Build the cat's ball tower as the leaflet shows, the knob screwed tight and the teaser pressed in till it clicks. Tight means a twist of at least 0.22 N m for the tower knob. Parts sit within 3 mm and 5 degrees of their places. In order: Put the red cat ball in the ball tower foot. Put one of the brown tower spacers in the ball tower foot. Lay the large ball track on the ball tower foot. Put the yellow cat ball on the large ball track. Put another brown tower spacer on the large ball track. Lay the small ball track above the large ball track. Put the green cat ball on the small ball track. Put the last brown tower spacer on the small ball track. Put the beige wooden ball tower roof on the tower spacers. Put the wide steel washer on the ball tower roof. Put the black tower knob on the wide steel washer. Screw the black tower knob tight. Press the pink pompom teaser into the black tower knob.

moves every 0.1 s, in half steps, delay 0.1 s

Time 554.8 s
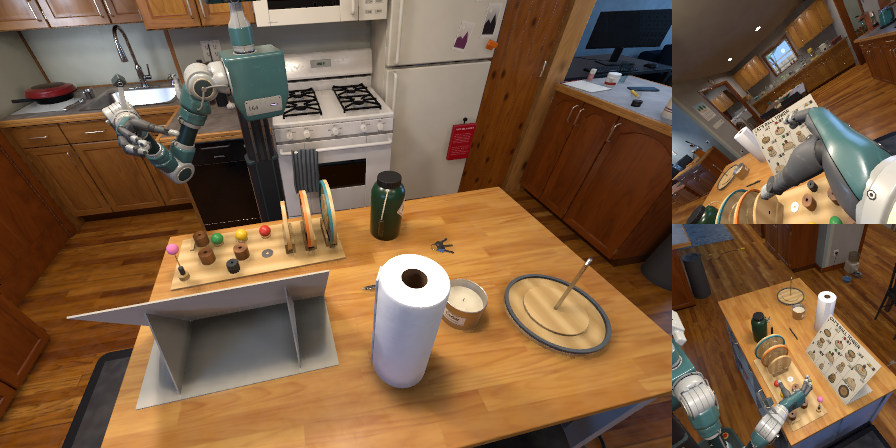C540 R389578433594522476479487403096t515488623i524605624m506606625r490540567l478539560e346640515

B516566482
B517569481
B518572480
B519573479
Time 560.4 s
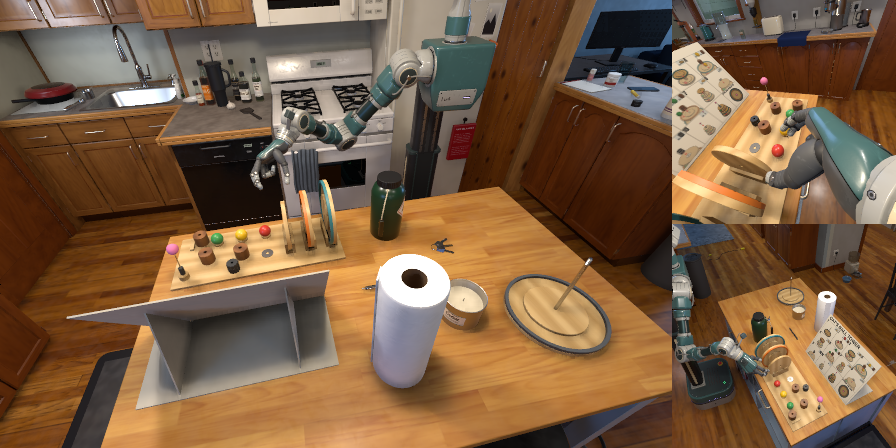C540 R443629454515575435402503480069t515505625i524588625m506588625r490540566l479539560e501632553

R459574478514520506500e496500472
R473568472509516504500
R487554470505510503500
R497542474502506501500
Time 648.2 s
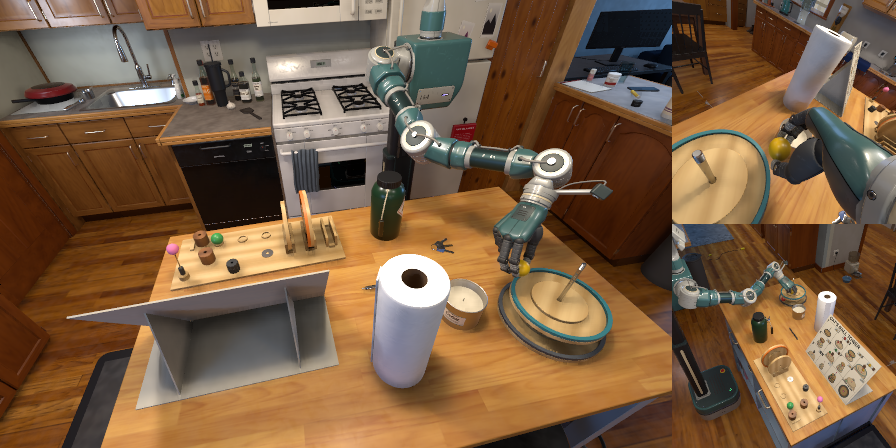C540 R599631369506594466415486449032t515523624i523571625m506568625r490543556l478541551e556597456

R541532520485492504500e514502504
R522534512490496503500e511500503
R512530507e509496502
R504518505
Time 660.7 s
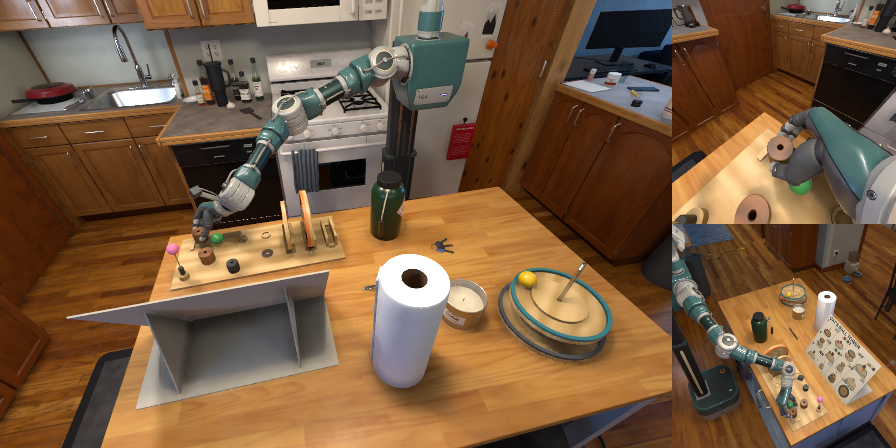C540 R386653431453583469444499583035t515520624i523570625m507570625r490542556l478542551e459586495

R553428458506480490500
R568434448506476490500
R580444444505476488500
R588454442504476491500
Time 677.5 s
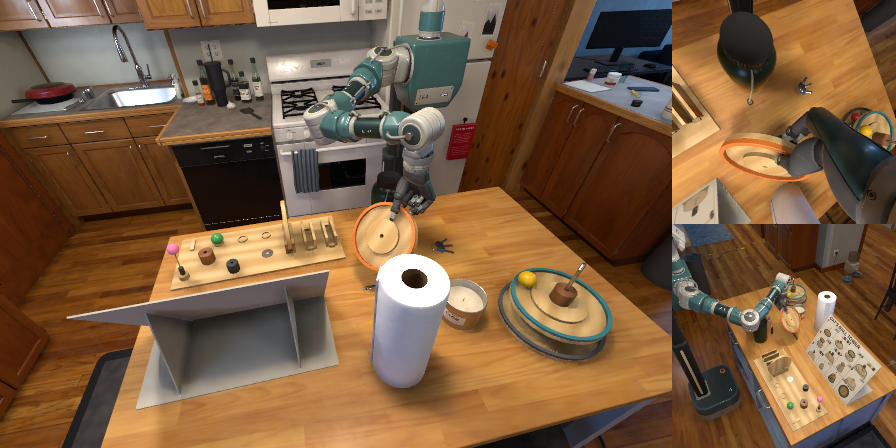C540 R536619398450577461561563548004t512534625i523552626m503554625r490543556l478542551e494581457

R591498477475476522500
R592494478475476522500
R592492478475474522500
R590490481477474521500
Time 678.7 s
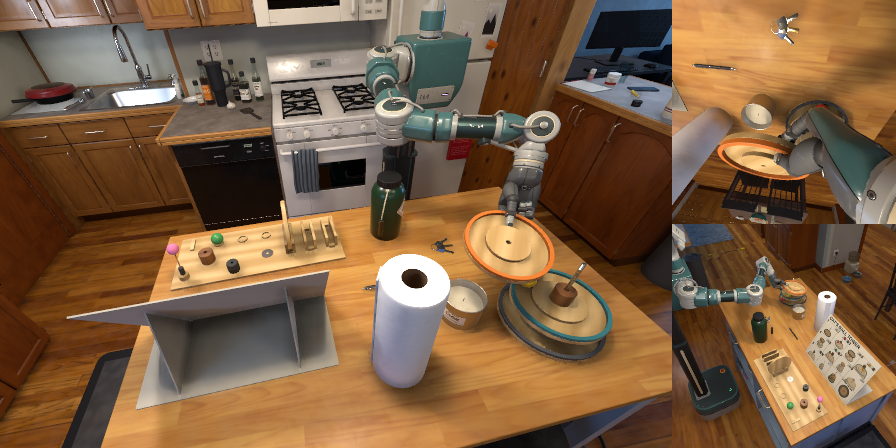C540 R591611380463524410509597523004t514535625i524552626m507554625r490543556l478542551e535576447

R596490479478474510500
R584494483481478507500
R573498486483480505500
R553506489488486503500
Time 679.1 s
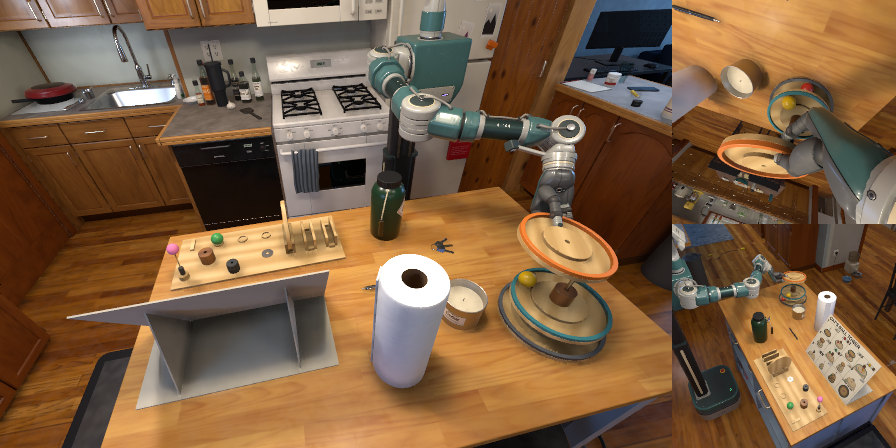C540 R613608374480507402499600507004t513535625i524552626m509554625r490543556l478542551e553575449

R538514494492490502500t509535484
R522522496494494502500
R513522501496496501500
R502516501
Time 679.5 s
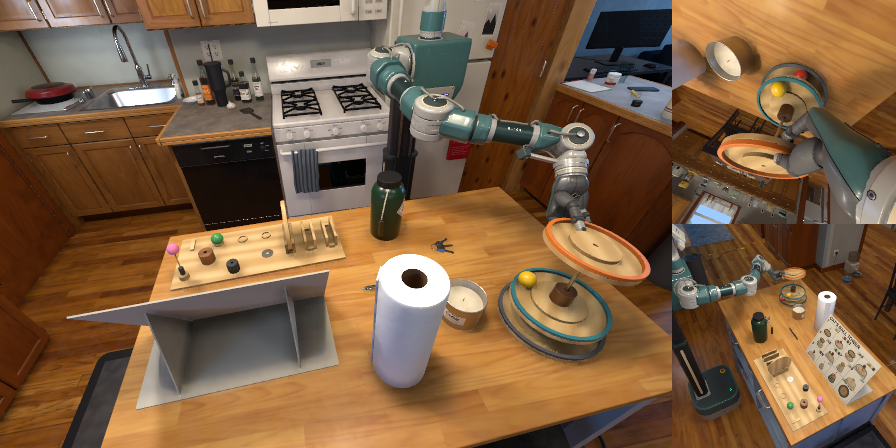C540 R621610372486501401497600502004t514535625i524552626m509554625r490543556l478542551e557577450

hold
Rt510535483m496484491
hold
hold
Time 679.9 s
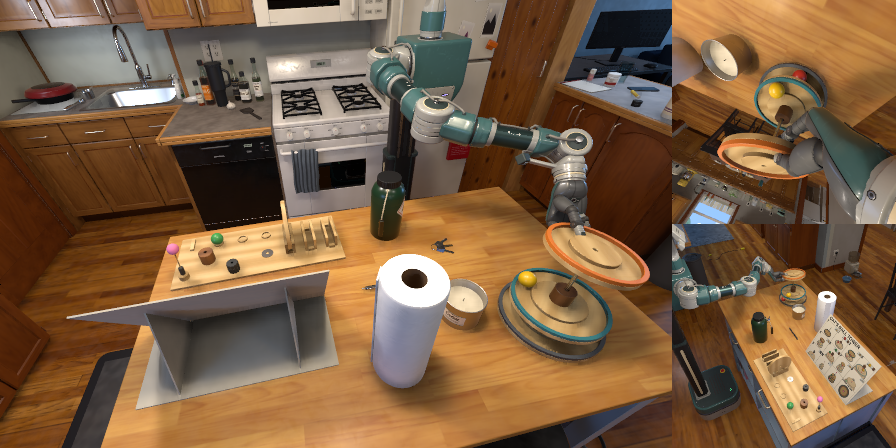C540 R621613372487501401497600502004t514535625i524552626m508554625r490543556l478542551e558578450

R501504504
R501510504m503486492
R499516504
R499516504498500501500
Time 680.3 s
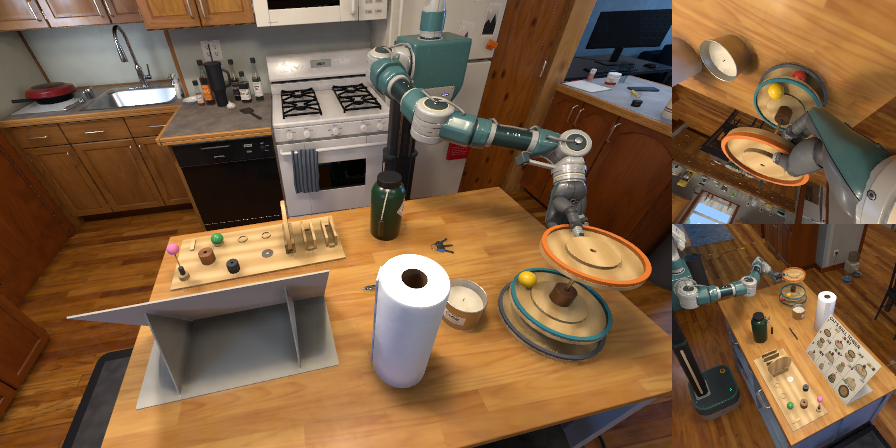C540 R621614372487501401497600502004t516534625i524553627m502553625r490543556l478542551e558578451

R499516502
R501514502t506535484i494478490
R501512504499500498500
R501510504501500496500
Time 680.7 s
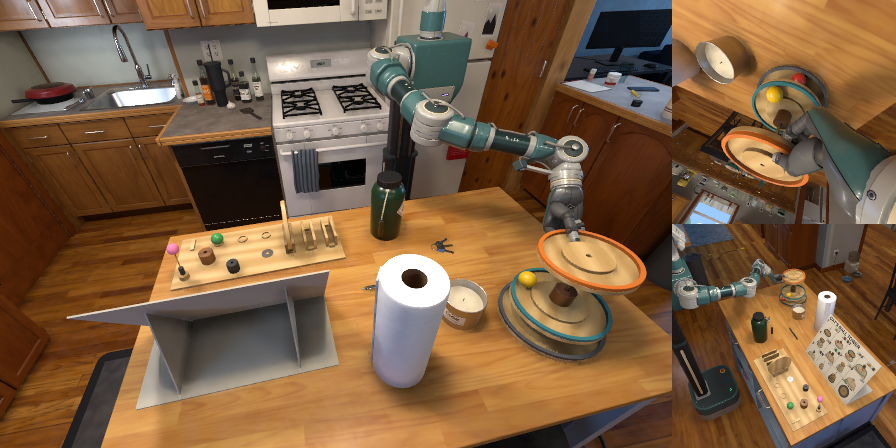C540 R621618372487501401496600501004t516534625i524553627m501553625r490543556l478542551e558581451

R501508504501500489500
R499506502502500485500
R499506502503500482500t505535484m504486492
R499506504502500485500
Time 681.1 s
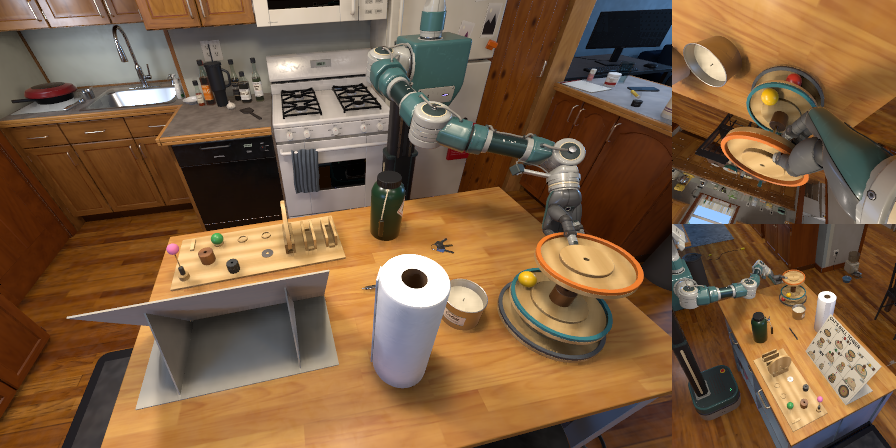C540 R621619372487503401503600503004t516534625i524553627m501553625r490543556l478542551e556582451

R501502504502500491500
hold
hold
hold
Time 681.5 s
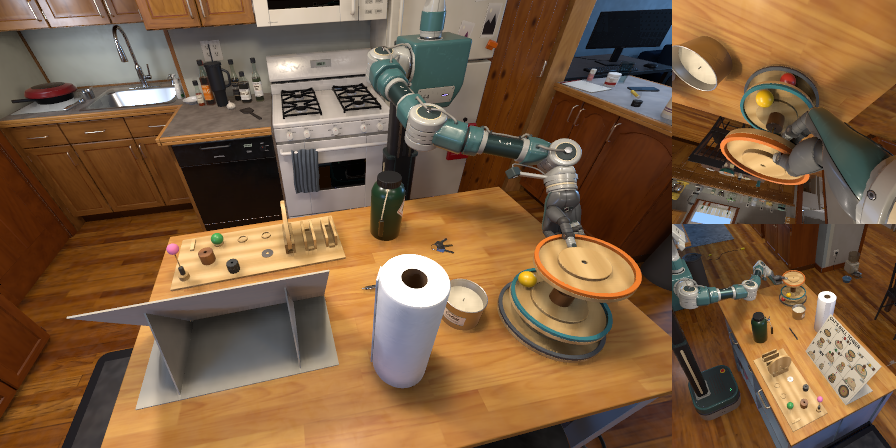C540 R621621372487506401510599505004t515534625i525553627m503553625r490543556l478542551e554583450

hold
Rt504535483i493478489m502485491
R499498502
hold
hold
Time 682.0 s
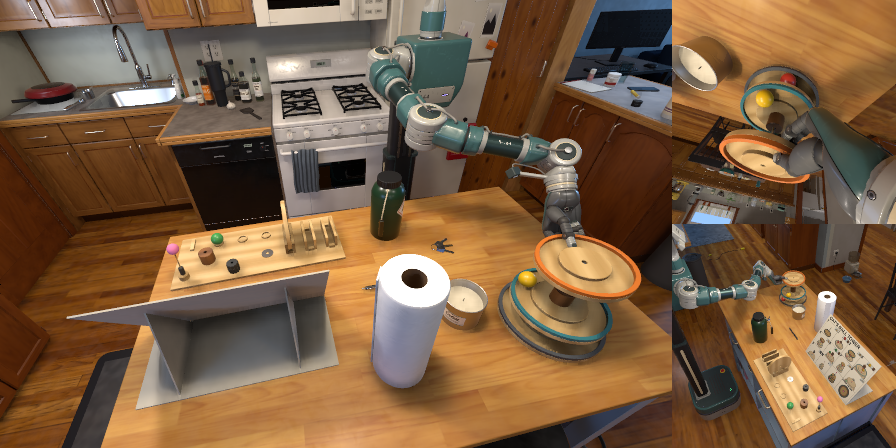C540 R621621372487506401510599505004t515534625i525552626m504554625r490543556l478542551e554583450

hold
R499512504
R499526504499500502500
R501536504
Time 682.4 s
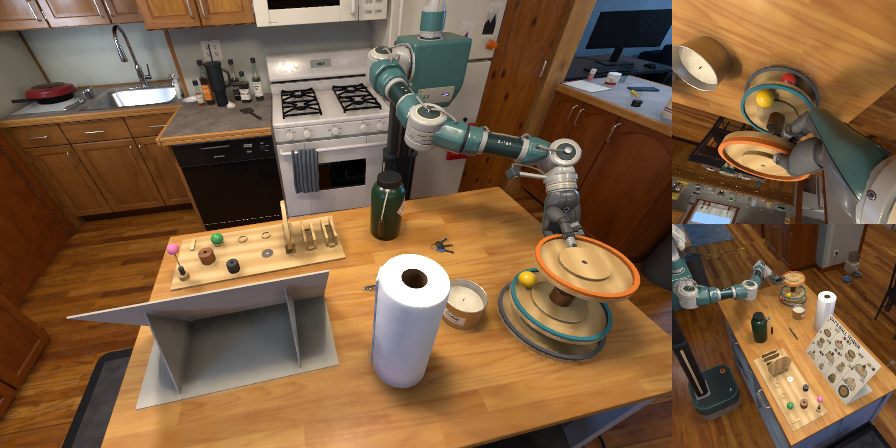C540 R621621372487506401510599505004t514534625i526552626m504554625r490543556l478542551e554583450

R501538504499502504500
R501540504
R501540504501500504500
R499536504
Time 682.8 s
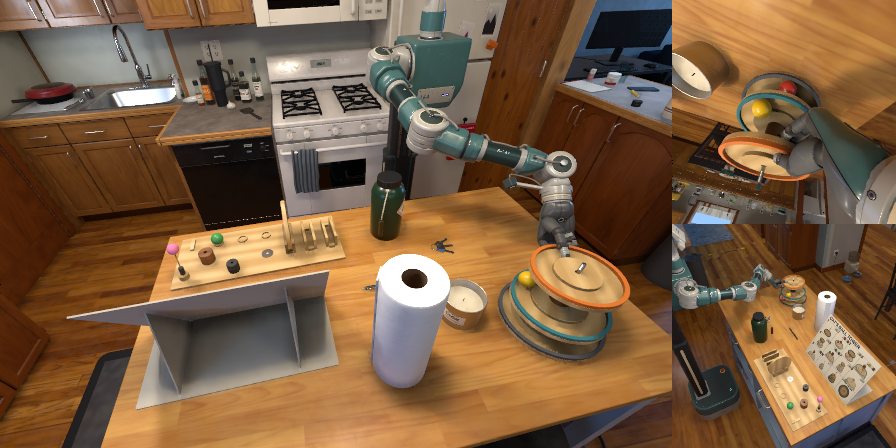C540 R621630372487505401508600504004t514535625i526552626m504554625r490543556l478542551e557588453

R499530504499500502500
R499522504499500502500t505534484i492478489
R501516504
hold
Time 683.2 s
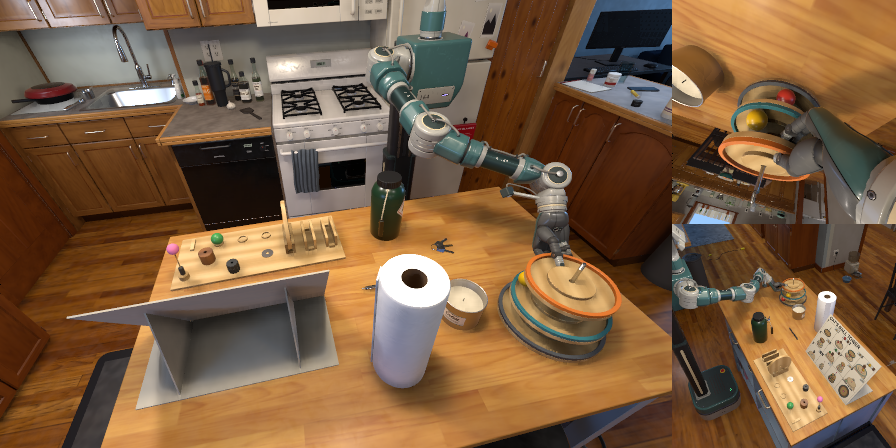C540 R621636372487505401506600505004t514535625i525552626m504554625r490543556l478542551e558590454

hold
hold
hold
hold
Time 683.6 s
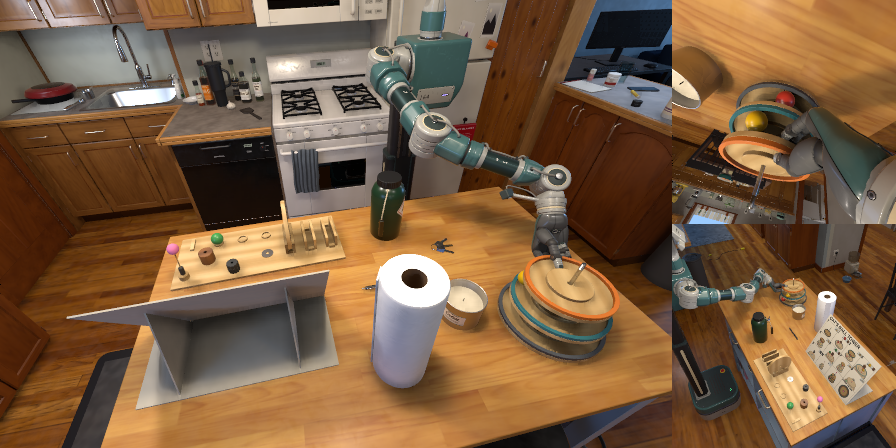C540 R621637372487506401505600505004t514535625i525552626m504554625r490543556l478542551e559590454

hold
hold
hold
hold
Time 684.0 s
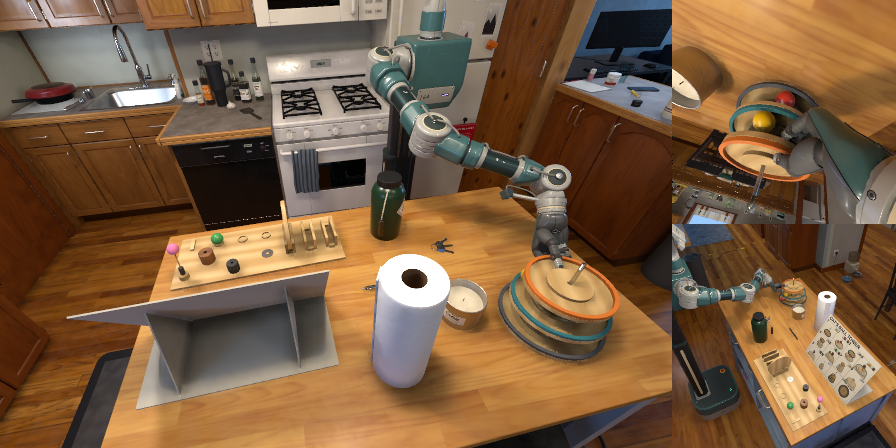C540 R621637372487506401505600505004t514535625i525552626m504554625r490543556l478542551e559590454

hold
hold
hold
hold
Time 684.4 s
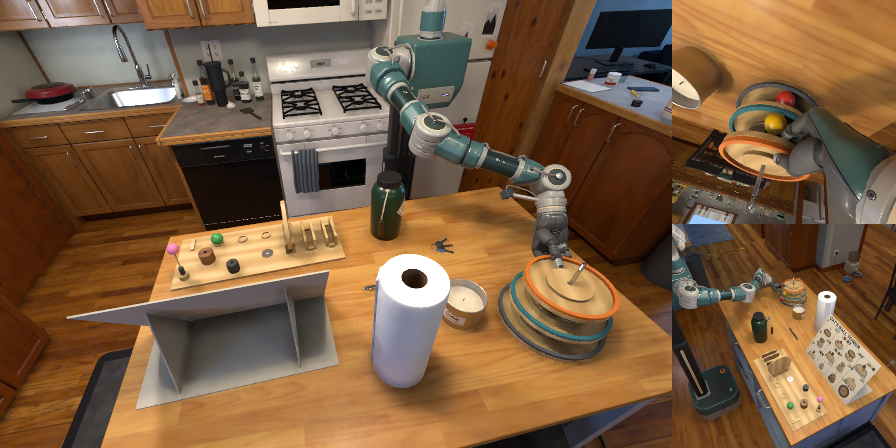C540 R621637372487506401505600505004t514535625i525552626m504554625r490543556l478542551e559590454

R499498502502500499500t503525490i495484493m501488494
R499498502504500499500t501508498i498495498m501496498
R501496502508500498500t500499500i500501500m499500500
R501496504508500500500t500499500i500502500m498501500
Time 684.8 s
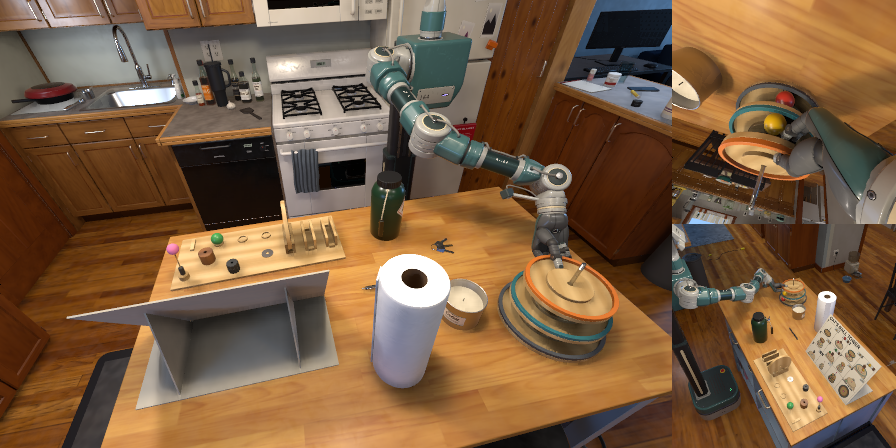C540 R621637372487508401506600507005t514534625i526552626m506555626r490543556l478542551e559590454

R502496506510500499500t500498500i500502500m499502500
R500496508510500499500t500498500i500502500m500502500
R502494514508500500500t500495499i500507499m500506499r500499502l500499501
R503494524506500500500t501491499i500514500m501511499r500498504l500498504
